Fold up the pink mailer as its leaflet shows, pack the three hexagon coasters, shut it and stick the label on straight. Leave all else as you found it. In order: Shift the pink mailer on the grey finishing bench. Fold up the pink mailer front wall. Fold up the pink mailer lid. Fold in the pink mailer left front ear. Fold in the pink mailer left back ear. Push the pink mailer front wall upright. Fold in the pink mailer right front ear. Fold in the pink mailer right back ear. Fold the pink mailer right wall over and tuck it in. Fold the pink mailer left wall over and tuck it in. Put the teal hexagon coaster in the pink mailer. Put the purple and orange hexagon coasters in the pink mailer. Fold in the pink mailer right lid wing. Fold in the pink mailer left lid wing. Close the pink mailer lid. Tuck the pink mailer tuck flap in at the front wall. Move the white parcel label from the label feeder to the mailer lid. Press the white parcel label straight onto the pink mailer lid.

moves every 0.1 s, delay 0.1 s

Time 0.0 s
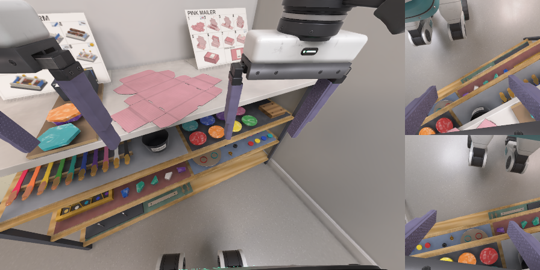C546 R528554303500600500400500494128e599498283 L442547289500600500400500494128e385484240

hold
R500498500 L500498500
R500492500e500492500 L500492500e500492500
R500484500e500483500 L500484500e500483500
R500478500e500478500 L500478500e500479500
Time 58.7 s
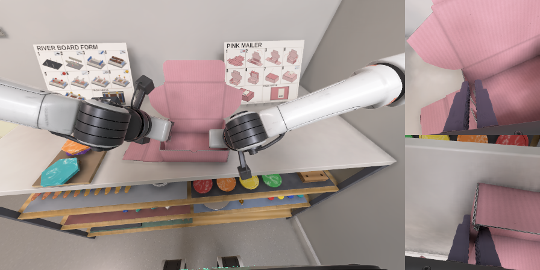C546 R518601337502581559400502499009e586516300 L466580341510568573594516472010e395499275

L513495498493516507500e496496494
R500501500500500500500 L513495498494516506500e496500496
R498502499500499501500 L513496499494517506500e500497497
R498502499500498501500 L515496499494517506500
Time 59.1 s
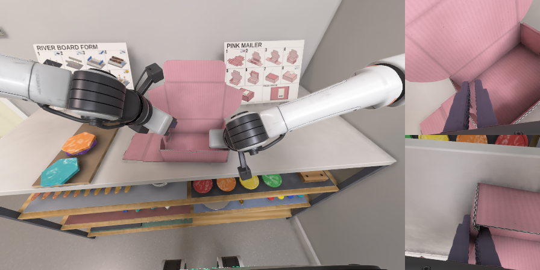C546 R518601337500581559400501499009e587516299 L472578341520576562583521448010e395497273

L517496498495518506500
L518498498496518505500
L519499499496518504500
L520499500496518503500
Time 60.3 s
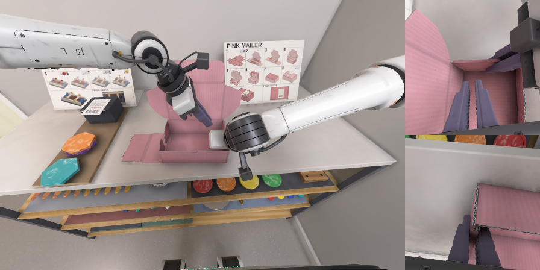C546 R518601337499581559400501498009e587516299 L505579342547585523516517403010e407509289

L532520508500510498500e527520516
L518522505500506499500e515517509
L507521502
L501519501
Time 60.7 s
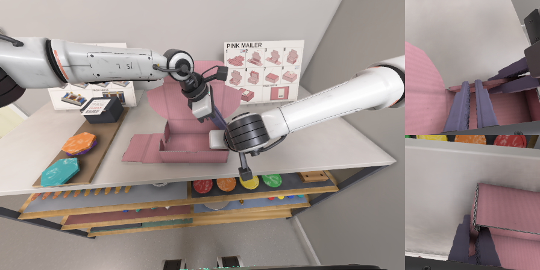C546 R518601337500581559400501498009e587516300 L517587345551585515503515401011e419518297

L499526501
L499530501
hold
hold
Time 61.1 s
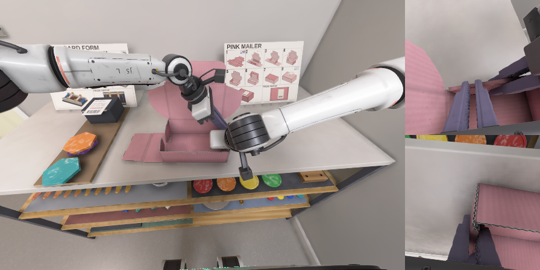C545 R518601338499581559400501498009e588517300 L518588346554583516504516401010e418521298

hold
hold
hold
hold
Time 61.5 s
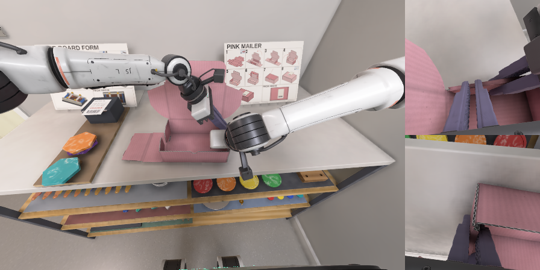C545 R518601338499581559400501498009e588517300 L518588346555582515504516401010e418521298

hold
hold
hold
hold
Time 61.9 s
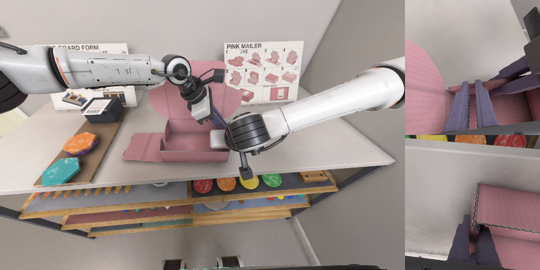C545 R518601338499581559400501498009e588517300 L518588346555582515504516401010e418521298

hold
hold
hold
hold
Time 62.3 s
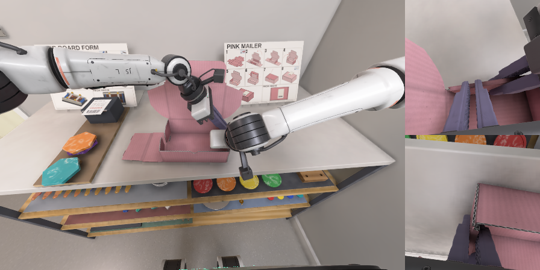C545 R518601338499581559400501498010e588517300 L518588346555582515503516401010e418521298

hold
hold
hold
hold
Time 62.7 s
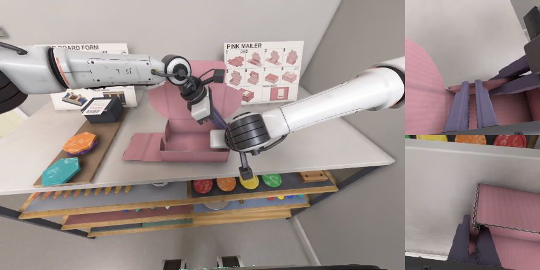C545 R518601338499581559400501498010e588517300 L518588346555582515503516401010e418521298

hold
hold
hold
hold
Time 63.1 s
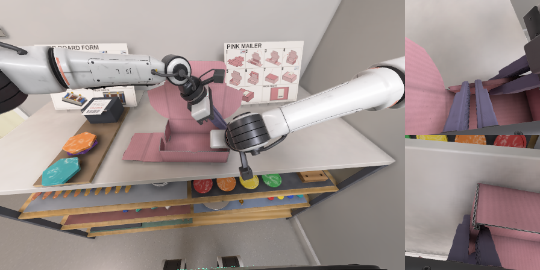C545 R518601338499581559400501498010e588517300 L518588346554582515503516401010e418521298

hold
hold
hold
hold
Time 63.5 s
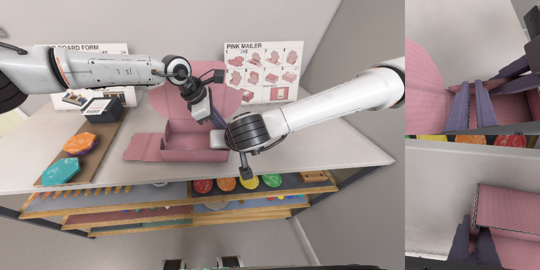C545 R518601338499581559400501498010e588517300 L517588346554583515503516401010e418521298

hold
hold
hold
R499503500500500500495 L495505499500500506500
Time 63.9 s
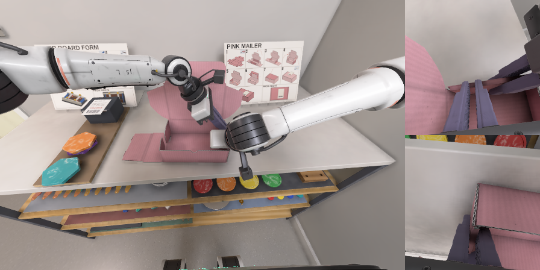C545 R518601338499581559400501498010e588517300 L517588346554583515503516401010e418521298

R499506500500500500495 L488485497500501508500
R500506500499500499495 L473478493500500509500
L457480491501499511500
L448493490500499512500e477478484
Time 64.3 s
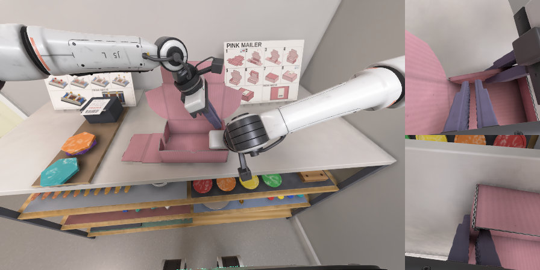C546 R518601337500581559400501498009e587517300 L506581343543589515501516401010e413513293

L445500491500498512500
L444502493499498512500
L444503496498498512500
L443504497498499512500
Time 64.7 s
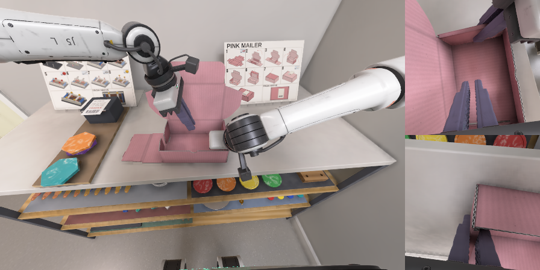C546 R518602337500581559400501498009e587517300 L481581339526595515501515401010e403508286

L443504497498499512500e482493485
L444504496498498512500
L449503497499498511500
L469502498499499507500
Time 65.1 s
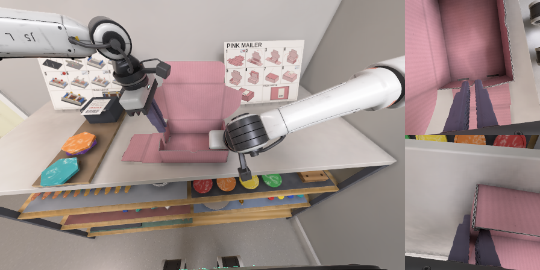C546 R518601337500581559400501498009e587517300 L457582337510599513501513401010e394506279

L490501499
hold
hold
hold
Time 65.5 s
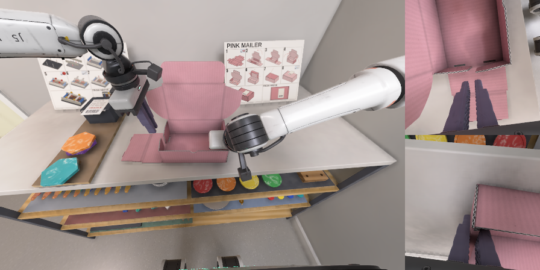C546 R518601337500581559400501498009e587517300 L454583337507599512501512401010e394506279

hold
L501501501
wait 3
L477503500499500501540
R500504500500500500500 L453506500497500502540
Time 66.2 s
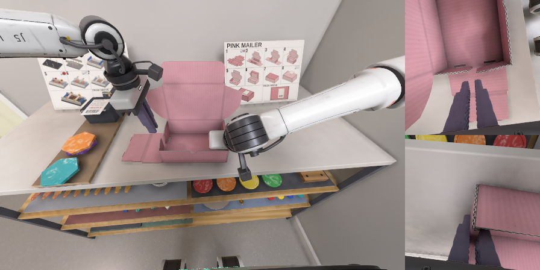C546 R517601337499581559400501498009e586517300 L451583337506599512501512401010e392507278

R500504500500500501500 L444509497496500501540e473511482
R501504500500500503500 L446510494495500501540e475511481
R501504500499500504500 L447511492495501501540e478512482
R501504499500500505500 L450514492495502500522e480513482
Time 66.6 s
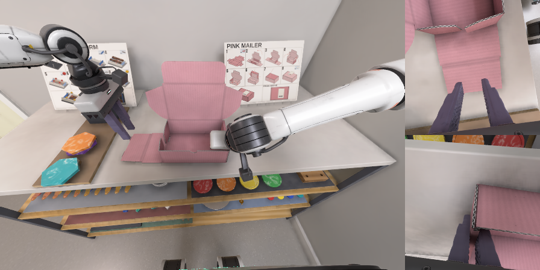C546 R518602337496581559400497498009e589518299 L426587334505600505500505400052e381512269

R501504499500500505500 L464522493496502498500
R502504499499500505500 L481532495497501497500
R502504499500500505500 L497538498499500496500
R501504499500500505500 L509538500500500494500
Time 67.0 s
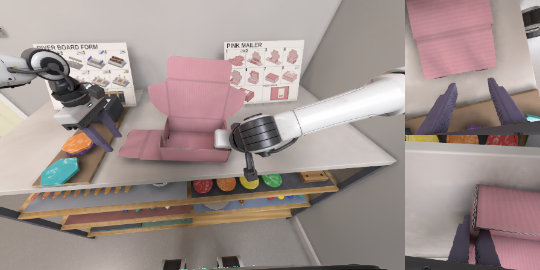C546 R518601337491580559400491498009e593519297 L416598332510600501499501400056e376517266

L514520501500500494500
L515498501500500495500
L514484500
L512477500501501498500
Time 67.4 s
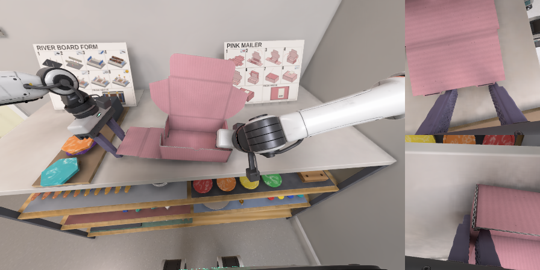C546 R518601337489580559401488498009e596520296 L422602332517598501498501400056e376522267

R500504500500500500500 L517474500504502497500e500488495
R499504500500500499500 L523474500508504498500
R499504500500500499500 L527479500512507500500
R499504500500500499500 L527485501514509501500
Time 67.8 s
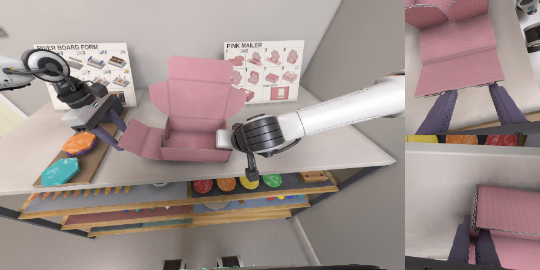C546 R518601337491580559400491497009e594519297 L430592332520597511493513401056e375517263

R499504500500501498500 L524490501515510503500
R499504500500501498500 L520493502515510505500
R499504500500501498500 L518495502514510506500
R499504500500501498500 L518496503514510507500
